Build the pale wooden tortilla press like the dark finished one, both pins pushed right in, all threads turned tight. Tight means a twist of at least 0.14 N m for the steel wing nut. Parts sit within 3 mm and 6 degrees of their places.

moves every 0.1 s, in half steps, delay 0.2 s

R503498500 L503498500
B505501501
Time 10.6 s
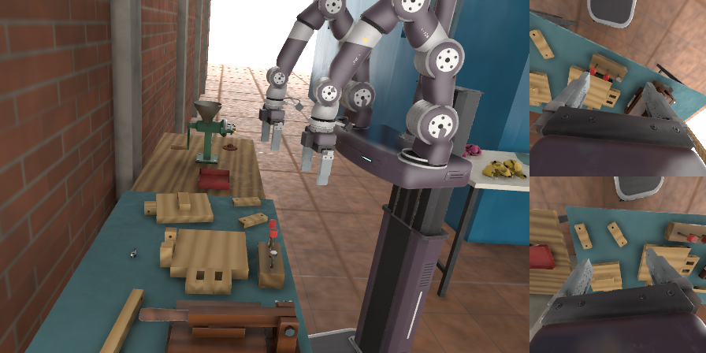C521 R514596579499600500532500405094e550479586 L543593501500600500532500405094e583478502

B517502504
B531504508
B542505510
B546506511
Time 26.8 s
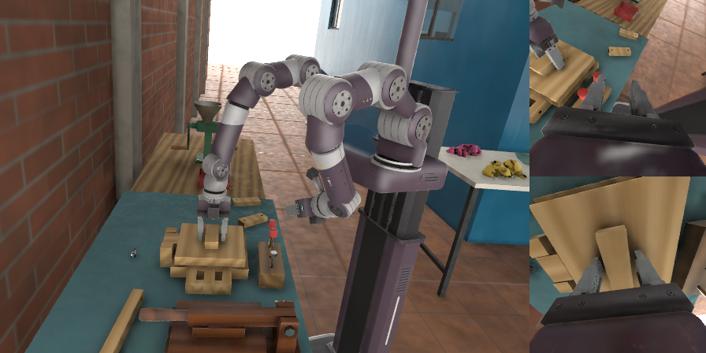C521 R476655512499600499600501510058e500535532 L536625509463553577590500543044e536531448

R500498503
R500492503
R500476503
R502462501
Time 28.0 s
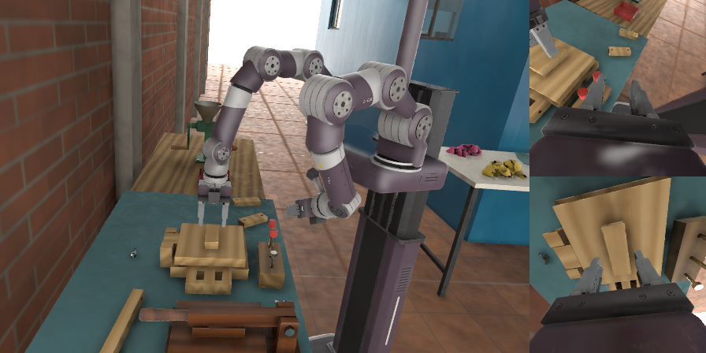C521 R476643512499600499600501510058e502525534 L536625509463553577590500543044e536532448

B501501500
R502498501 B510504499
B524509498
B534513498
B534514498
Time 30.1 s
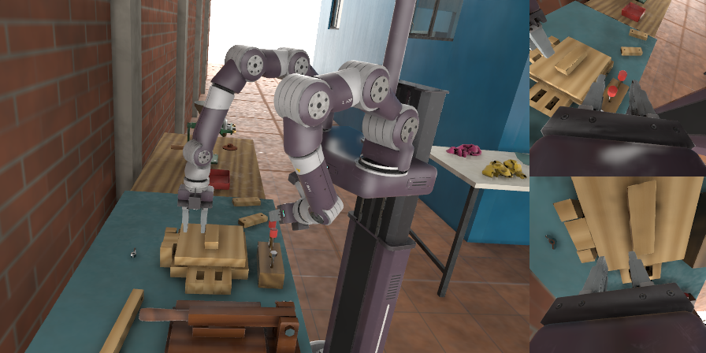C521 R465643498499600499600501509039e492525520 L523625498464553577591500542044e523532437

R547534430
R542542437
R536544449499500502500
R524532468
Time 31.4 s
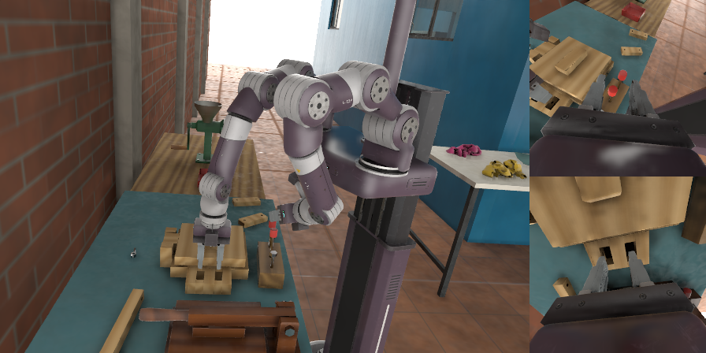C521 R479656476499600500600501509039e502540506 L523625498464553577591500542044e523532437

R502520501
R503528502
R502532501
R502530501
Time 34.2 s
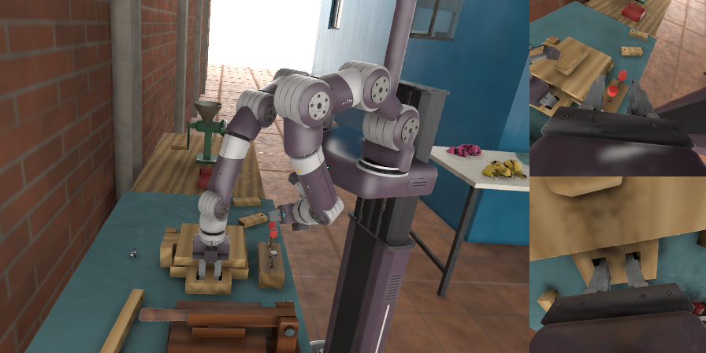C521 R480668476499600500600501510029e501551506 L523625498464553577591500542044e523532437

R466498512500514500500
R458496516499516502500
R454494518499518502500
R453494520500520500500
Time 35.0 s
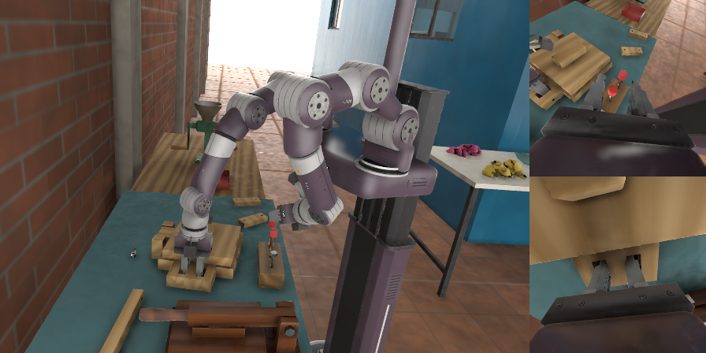C521 R465668481500600499599500489029e493556513 L523625498464553577591500542044e523532437

R457492528500520500500
R460492530500520500500
R463492530500520500500
R466492529500518500500
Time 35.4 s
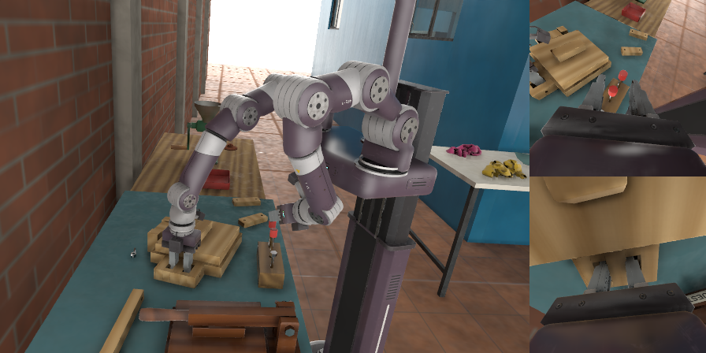C521 R456668486499600500597500474029e489558517 L523625498464553577591500542044e523532437

R470492527500516500500
R478492519500512500500
R488492513
R494492508500504500500
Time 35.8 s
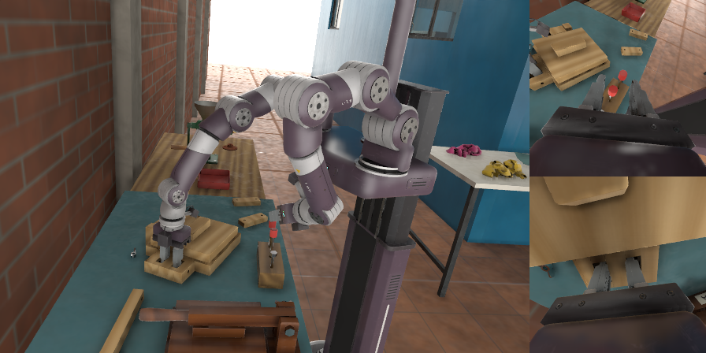C521 R449668491500600499593500463029e486559521 L523625498464553577591500542044e523532437

hold
R500492503
hold
R503498502
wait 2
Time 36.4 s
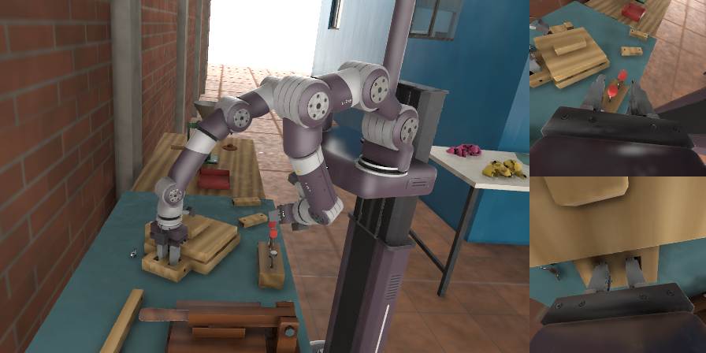C521 R448668492499600500592500461029e486560521 L523625498464553577591500542044e523532437

hold
R503498502500500500514
hold
R502496501
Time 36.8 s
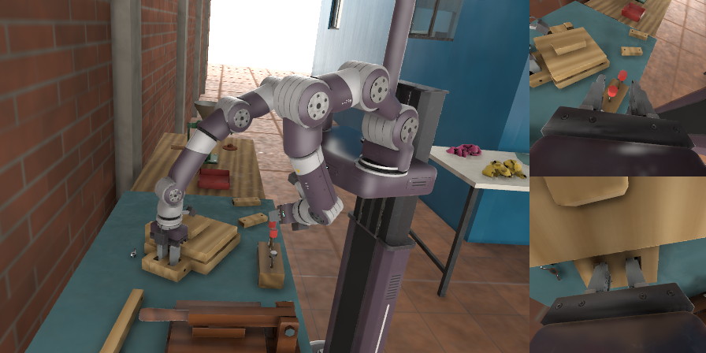C521 R448668492499600500592500461043e486560521 L523625498464553577591500542044e523532437

R500492503
R499484502
R502472501
R503458502
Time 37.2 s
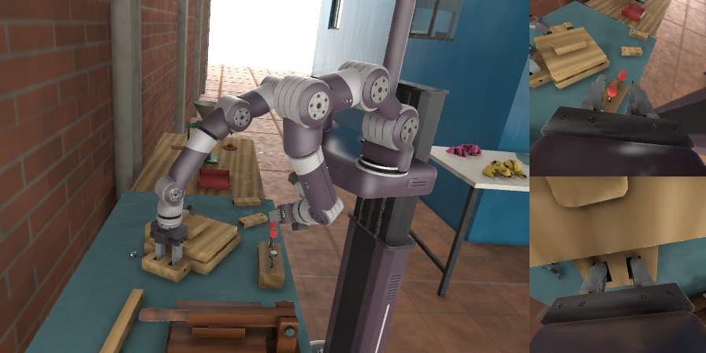C521 R448667492499600500592500461043e485558521 L523625498464553577591500542044e523532437

R507440510501502498500
R514422521502504497500
R524412535506504495500
R534408551510506493500
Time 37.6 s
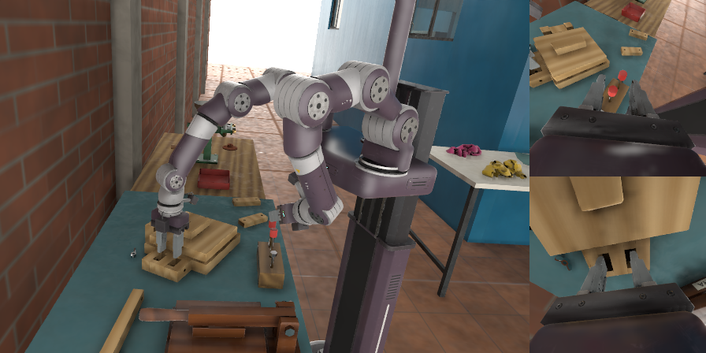C521 R449654494500600500592500460043e485544521 L523625498464553577591500542044e523532437

R544410565514510491500
R550412577517512488500
R557420585518512486500
R562428591519512484500
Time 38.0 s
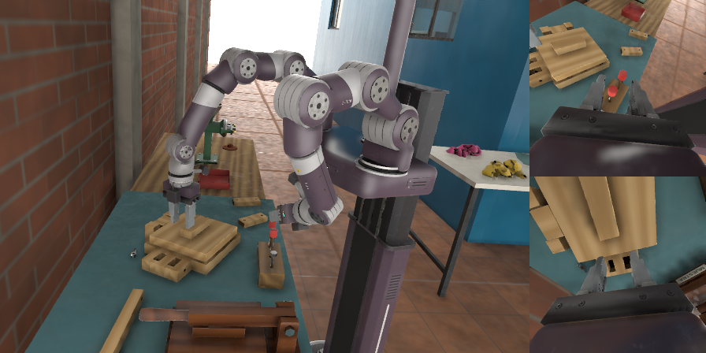C521 R456637505505600507589499455043e487527524 L523625498464553577591500542044e523532437

R567442598520514483500
R570458600520516483500
R572478604522516484500
R574498608522516484500
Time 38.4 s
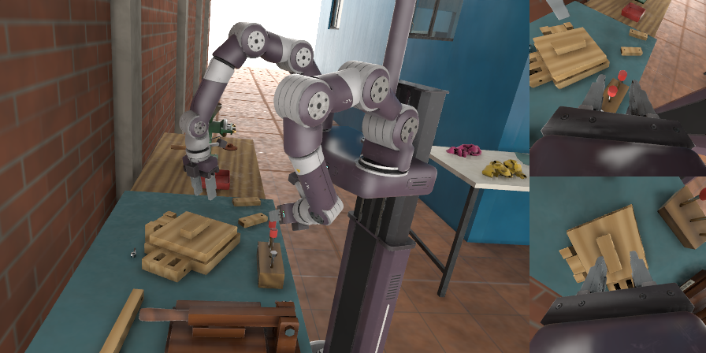C521 R472623527518596521583496444043e492508534 L523625498464553577591500542044e523532437

R572520604522516484500
R570540600522516484500
R566556592521514486500
R561568586517512488500
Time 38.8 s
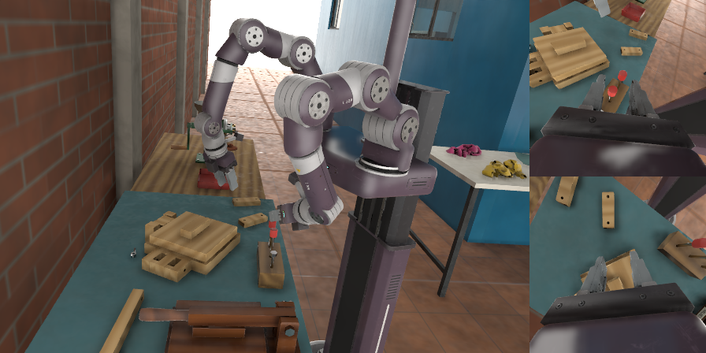C521 R487627550532589532575497434043e488510541 L523625498464553577591500542044e523532437

R557580580516512489500
R555586574516510489500
R548584563513508492500
R539578552512508494500
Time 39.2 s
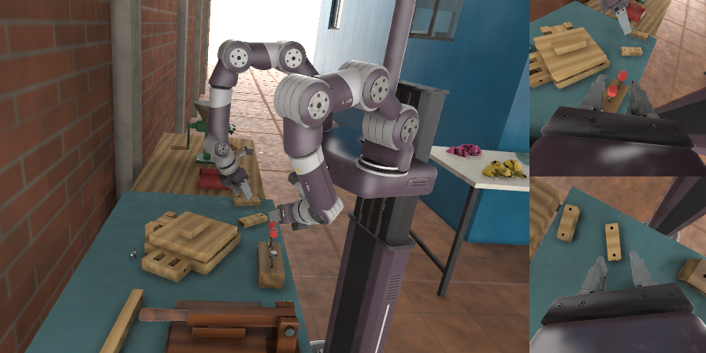C521 R499644567544581539568498427043e480528547 L523625498464553577591500542044e523532437

R526558535508506496500
R517538520
R510518510502500501500
hold
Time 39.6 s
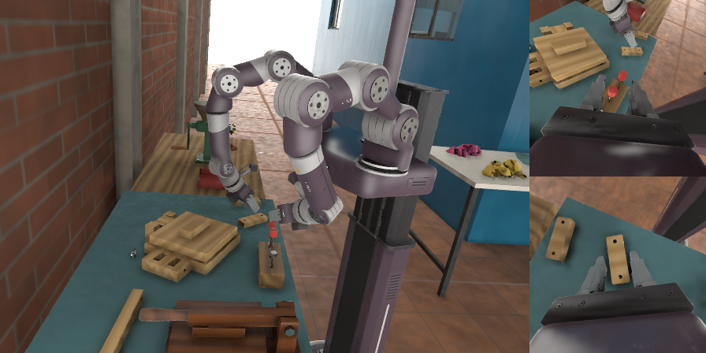C521 R505657576548577541565500424043e477544552 L523625498464553577591500542044e523532437

hold
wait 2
R502500501
R503500500
hold
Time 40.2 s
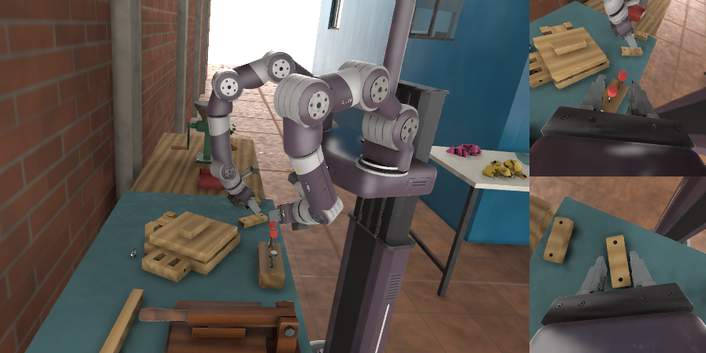C521 R505658576548577542565500424043e477545552 L523625498464553577591500542044e523532437

hold
R503500500500500500521
hold
hold
hold
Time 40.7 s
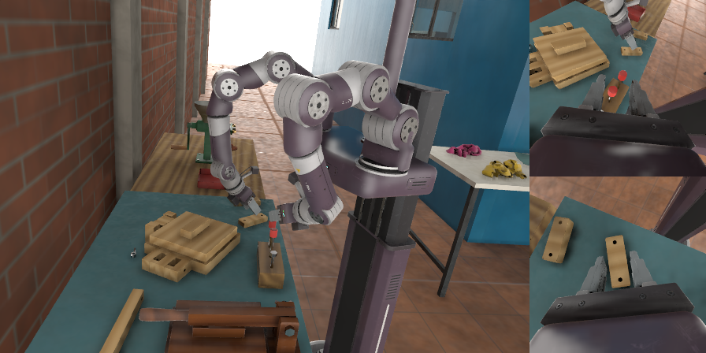C521 R506658576548577542565500424057e477545552 L523625498464553577591500542044e523532437

hold
R502504501
R502512504
R504524505
R502534507502500501500
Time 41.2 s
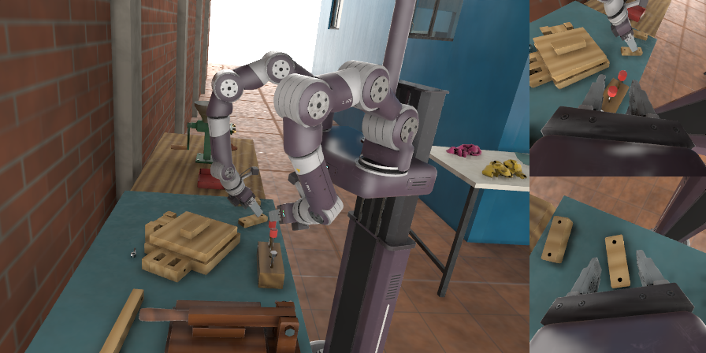C521 R506660576548577542565500424064e477546552 L523625498464553577591500542044e523532437

R504536508
R505532506
R505522504
R503512502
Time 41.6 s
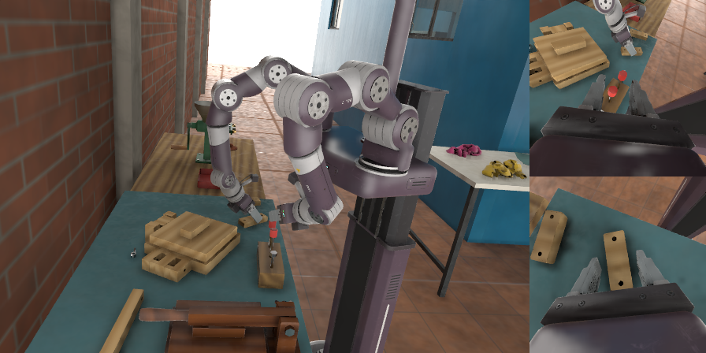C521 R506667578548577542565501424064e477554553 L523625498464553577591500542044e523532437

R502504501
hold
hold
R503498500500500500460
R503500500500500500460
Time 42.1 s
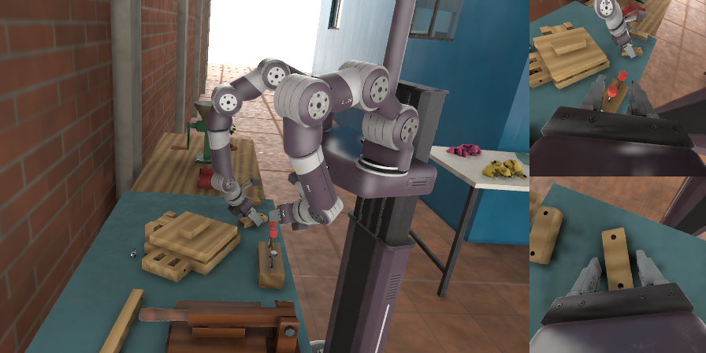C521 R506669578548577542565501424064e478556553 L523625498464553577591500542044e523532437

R502500501500500500460
R500498500500500500490
R500498500500500500490
R502498501500500500490
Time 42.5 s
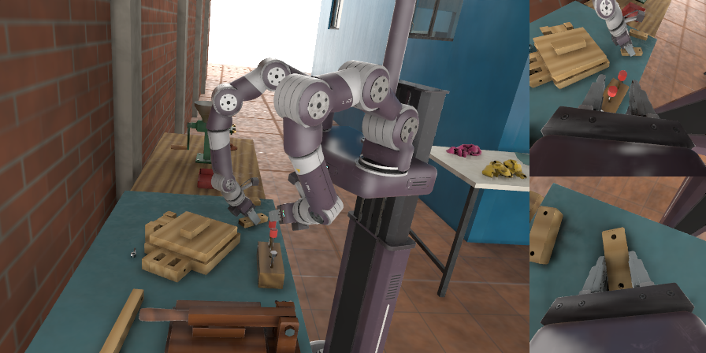C521 R506669578548577542565501424039e478556553 L523625498464553577591500542044e523532437

hold
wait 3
R502492501
R500482500
R496464495499496502500
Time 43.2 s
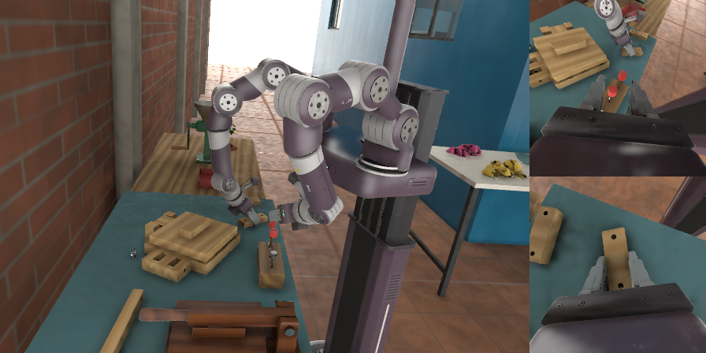C521 R507669578548577542565501424039e478555553 L523625498464553577591500542044e523532437

R492448487500492503500
R480430473499486504500
R468418456497482508500
R460416437493488512500
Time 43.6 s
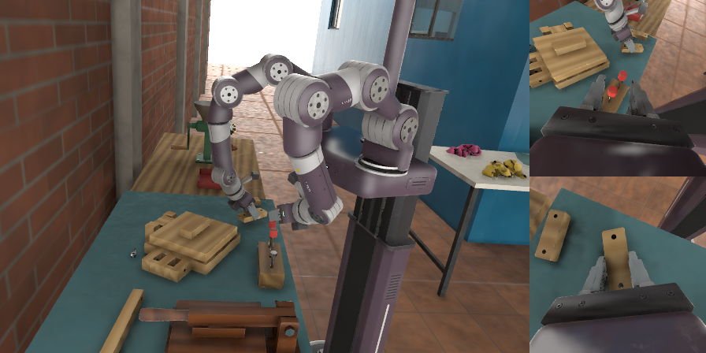C521 R505660575544578544569502427039e479543549 L523625498464553577591500542044e523532437

R456420422491498516500
R458428409484518518500
R461438398477534520500
R452454394470538527500
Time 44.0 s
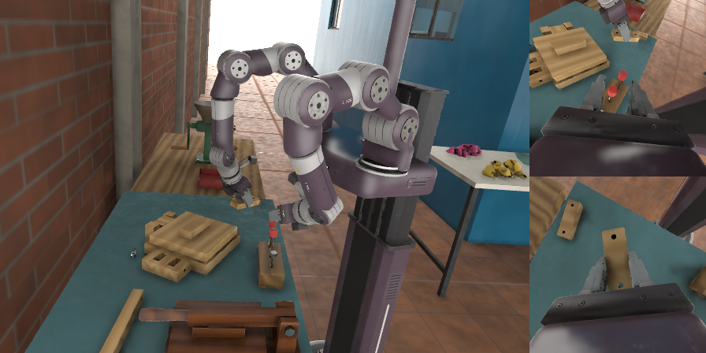C521 R496642560533585541572506431039e485522540 L523625498464553577591500542044e523532437

R439466394462532537500
R421476398457518550500
R408482406457506558500
R421482428467500550500
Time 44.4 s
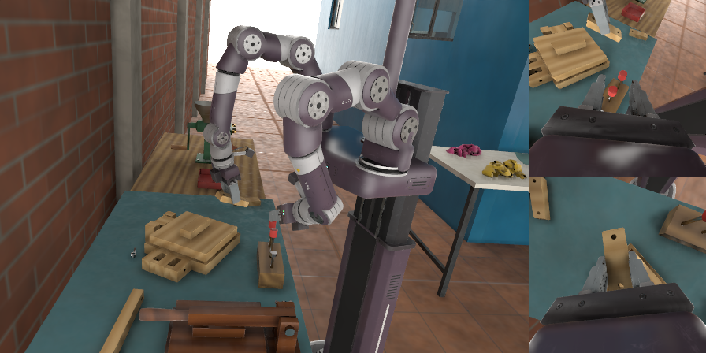C521 R484633537517598512552502415039e492509539 L523625498464553577591500542044e523532437

R440482453477498540500
R453484462480496533500
R458484463482496531500
R454482458480498533500
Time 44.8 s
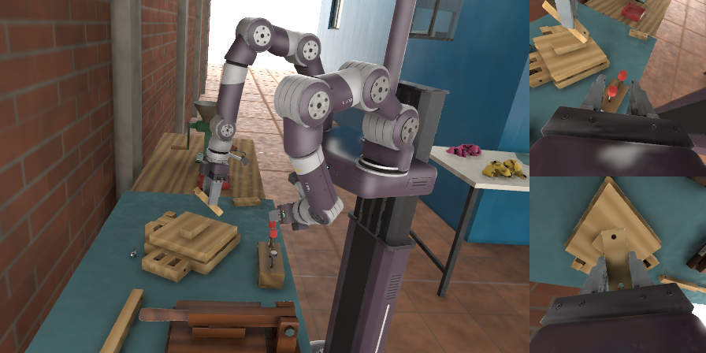C521 R468629522482598490552501415039e496506538 L523625498464553577591500542044e523532437

R434472441475498546500
R418462426470500557500
R420470427474510555500
R426488439481524548500
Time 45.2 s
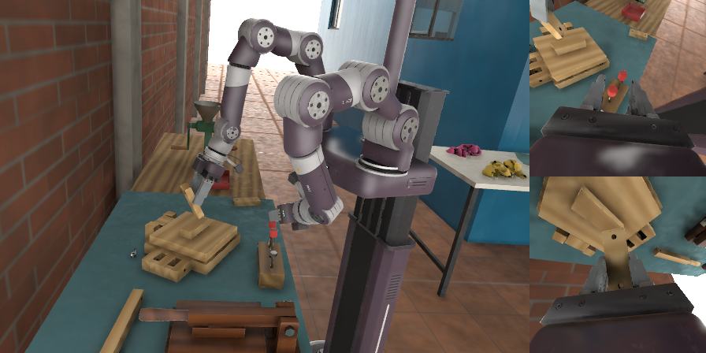C521 R455624510455585474553502416039e497509535 L523625498464553577591500542044e523532437

R437514458492536537500
R452534474499544524500
R469546482500550517500
R481552486499554512500
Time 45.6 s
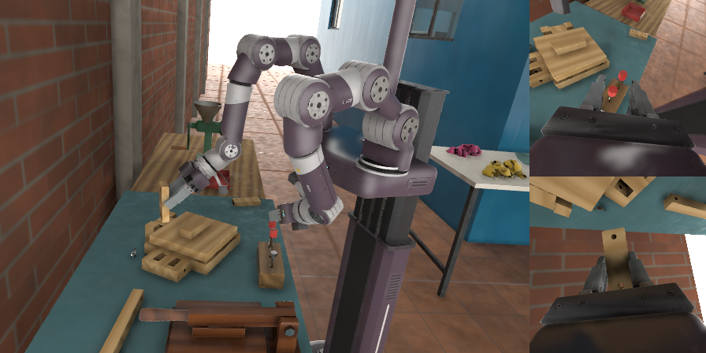C521 R440624498426564478534507406039e498524523 L523625498464553577591500542044e523532437

R494556491495558506500
R509558494492558501500
R521554496491552496500
R526546495490544493500
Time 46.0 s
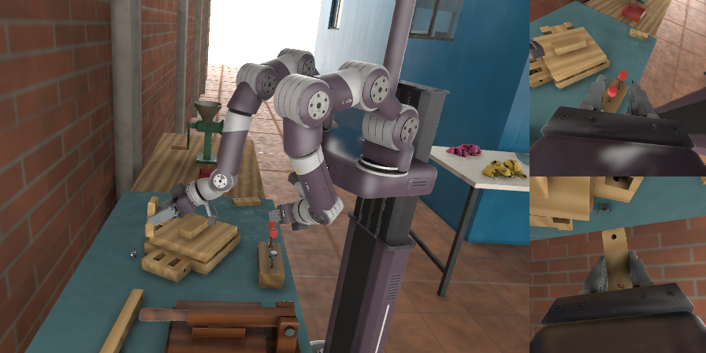C521 R436636495419558510492505400039e501541510 L523625498464553577591500542044e523532437

R522532497492532494500
R516518499495518496500
R509508502497508498500e516526519
Re527536540
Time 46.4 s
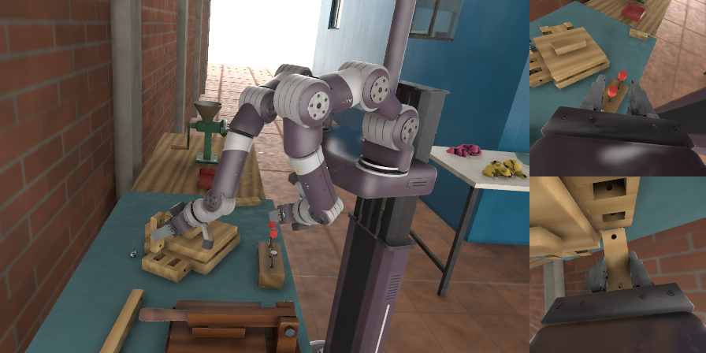C521 R441645493428563529463500407039e503550505 L523625498464553577591500542044e523532437

hold
hold
hold
hold
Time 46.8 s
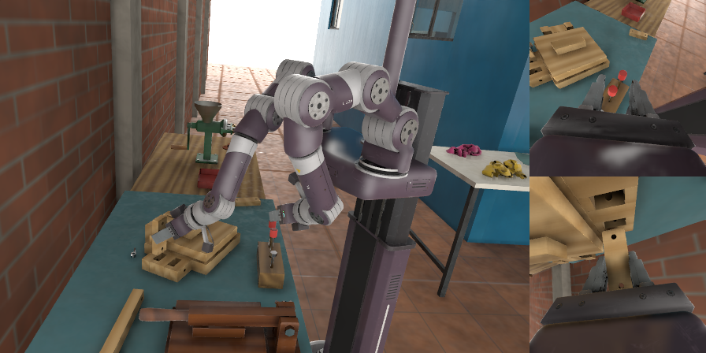C521 R441646493429564529462500408039e507554510 L524625498464553577591500542044e523531437

R502500501
R506502499
R505504496497500500500
R505508496
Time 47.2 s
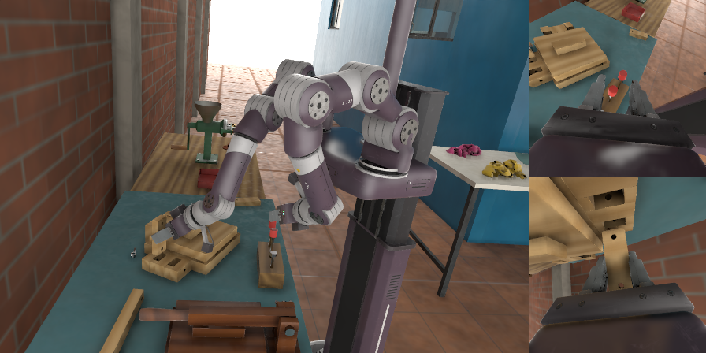C521 R441646493429564529462500408039e507555510 L523625498464553577591500542044e523531437

R504514498497500500500
R502518501
R502522501
R502528501
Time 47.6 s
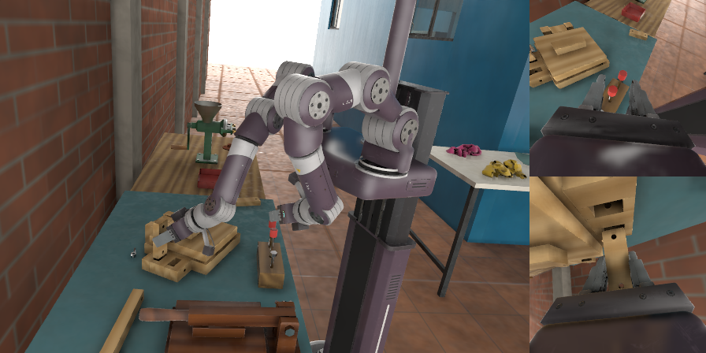C521 R442649492429564529461498408039e507558510 L523625498464553577591500542044e523531437

R500526503
R500522503
R502514501
R502506501
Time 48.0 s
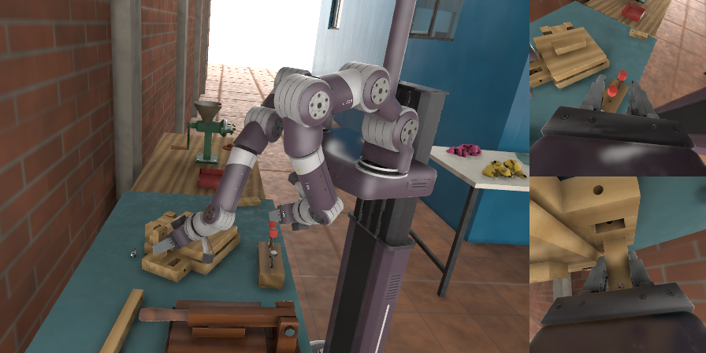C521 R442655492429564529461498408039e507564510 L523625498464553577591500542044e523531437

R502502501
hold
hold
R500498503500500500500
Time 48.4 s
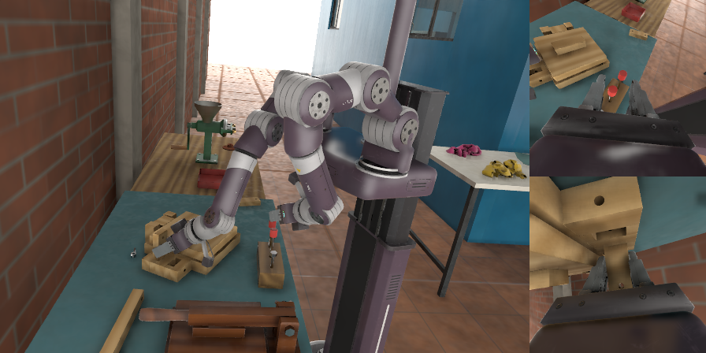C521 R442656492428564529461498408039e508565510 L524625498464553577591500542044e523532437

hold
hold
hold
R502498501500500500525 L500502500
L497504498497500500500
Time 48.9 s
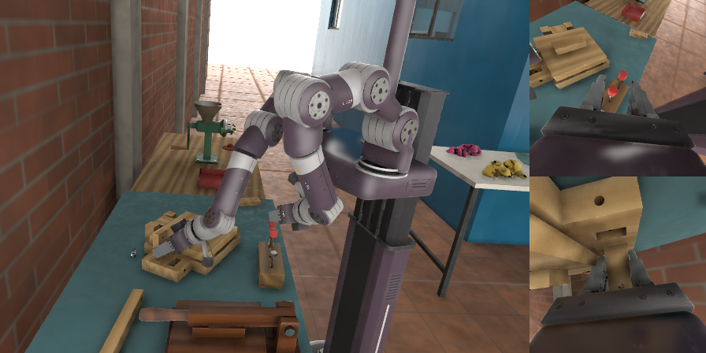C521 R442656492428564529461498408039e508565510 L523625498464553577591500542044e523531437

R504498501 L497504498
R507494500498500499500 L497506498496500499500
R518482496
R530470493
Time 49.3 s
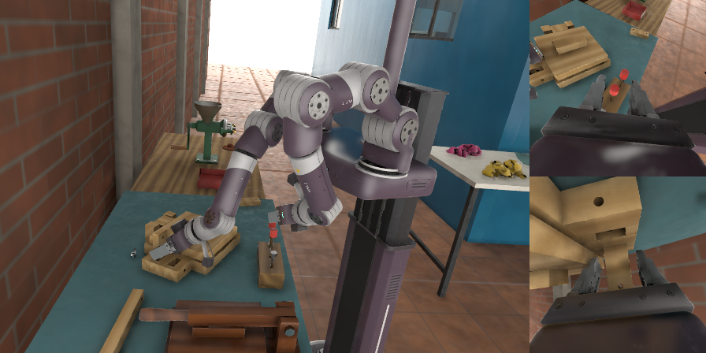C521 R443656492429564529461498408064e508564510 L523626497464554576591501542044e523532437

R541458496500504500500
R545450506500512500500
R545446536500526500500
R543448570497538500500
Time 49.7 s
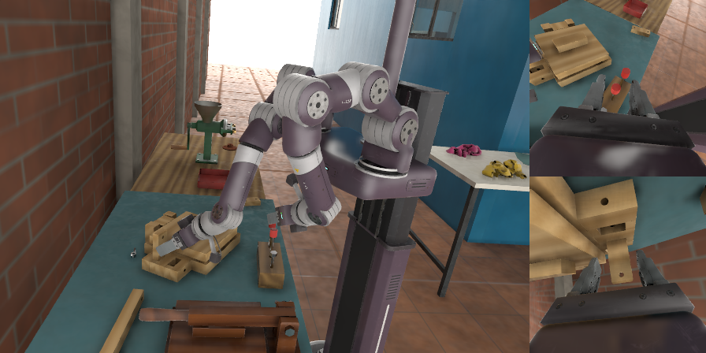C521 R450649490429564529460497409064e512554507 L522626497464555576591501542044e523531437

R542452601494550501500
R542456621494562501500
R543464630496568499500
R545472634496568499500
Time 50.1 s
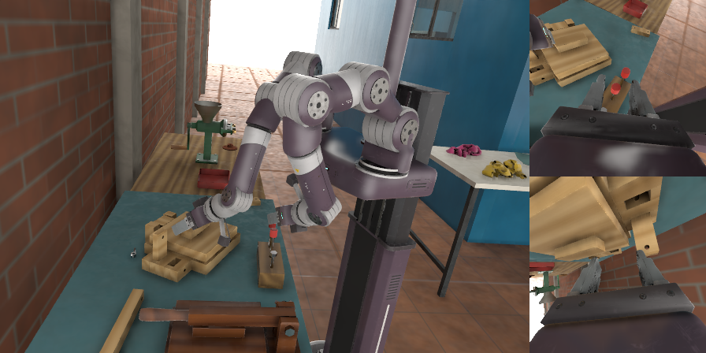C521 R459639507441566547434494425064e511540511 L522626497464555576591501542044e523531437

R548480633496568499500
R549486632496568499500
R547494630496570499500
R549502629496570499500e455486574
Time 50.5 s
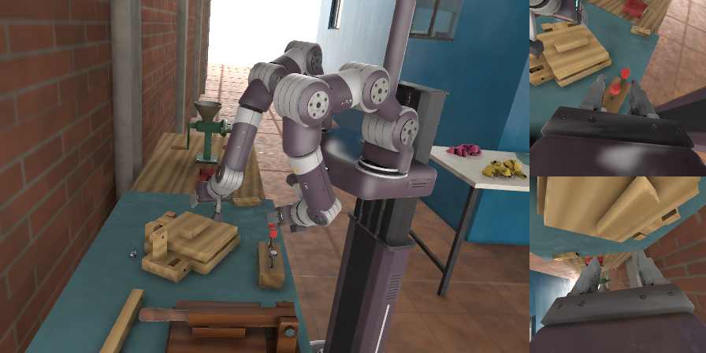C521 R468634535471569566406492467064e504531521 L522626497464555576591501542044e523531437

R551508626496568499500e456496582
R549514622494568498500e455502591
R549524619494568498500
R547530618496566499500
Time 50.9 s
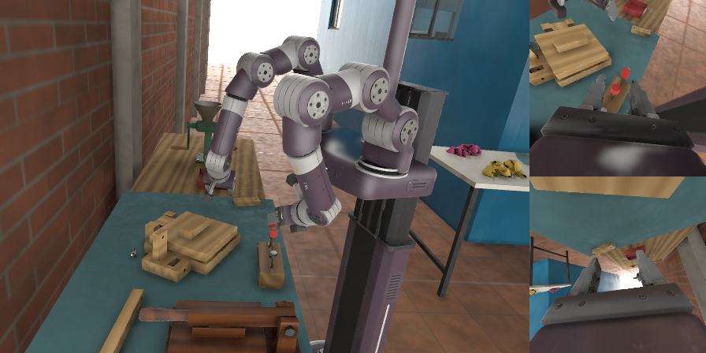C521 R478635563507573568402493518064e495529539 L522626497464555576591501542044e523531437

R546536612494564501500
R544542608494564501500
R541548606496562499500
R539552602496560499500
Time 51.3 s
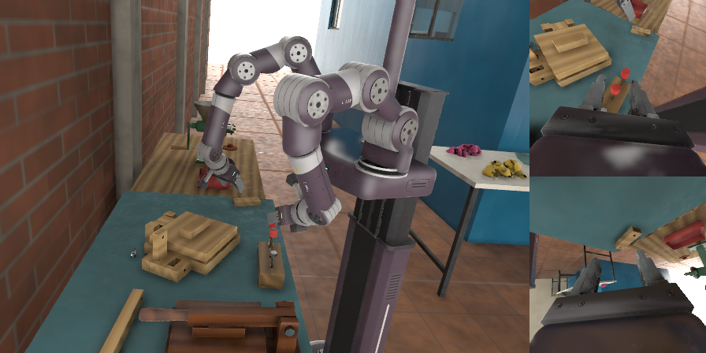C521 R488643588539576552423496563064e486535564 L522626497464555576591501542044e523531437

R533552590494552501500
R529548574496544502500
R522536551497530500500
R513522530500518500500
